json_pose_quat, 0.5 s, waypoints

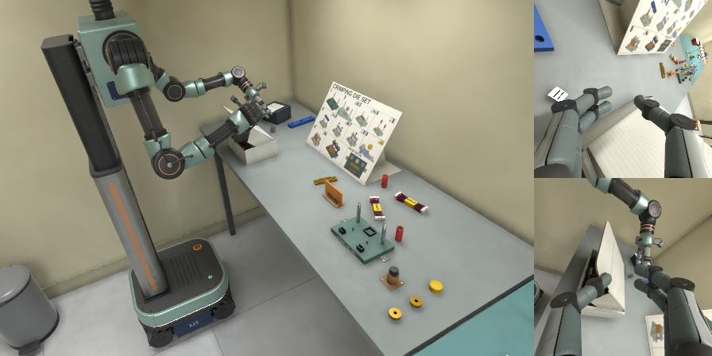R 453 -103 250, 25 89 -38, 80 4 60, 31, tips 0 -25 146, 12 23 147, -12 23 147. L 626 79 135, 29 -72 -63, -35 -70 63, 30, tips 0 24 145, 12 -23 146, -12 -23 147. Base. Camera 18 -1342 815, 31 77 -56, 90 -42 -9
{"right": {"position": [0.453, -0.103, 0.250], "rotation": [0.163, -0.445, -0.701, -0.533], "gripper": 0.031, "thumb": [0.000, -0.025, 0.146], "index": [0.012, 0.023, 0.147], "middle": [-0.012, 0.023, 0.147]}, "left": {"position": [0.626, 0.079, 0.135], "rotation": [0.376, 0.897, -0.106, 0.206], "gripper": 0.030, "thumb": [0.000, 0.024, 0.145], "index": [0.012, -0.023, 0.146], "middle": [-0.012, -0.023, 0.147]}, "base": [0.000, 0.000, 0.000]}

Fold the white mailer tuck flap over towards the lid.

{"right": {"position": [0.453, -0.103, 0.249], "rotation": [0.163, -0.445, -0.700, -0.534], "thumb": [0.000, -0.025, 0.145], "middle": [-0.012, 0.024, 0.147]}, "left": {"position": [0.610, -0.012, 0.100], "rotation": [0.373, 0.927, -0.008, 0.030], "gripper": 0.031, "thumb": [0.000, 0.025, 0.146]}, "base": [0.000, 0.000, -0.001]}
